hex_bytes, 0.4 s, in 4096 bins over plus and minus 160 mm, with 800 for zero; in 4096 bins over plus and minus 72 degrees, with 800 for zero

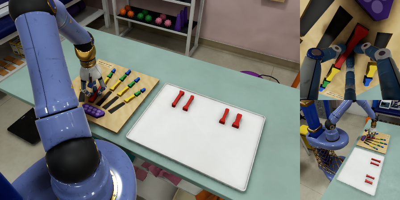R -240 712 764, 0 100 0, -94 0 33, 18, tips 0 -17 147, 14 8 146, -15 9 146. Base. Camera 741, 0 71 71, 100 1 0

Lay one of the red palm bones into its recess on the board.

800800800800800800DB28007B581181483380D7E082E80C800800800
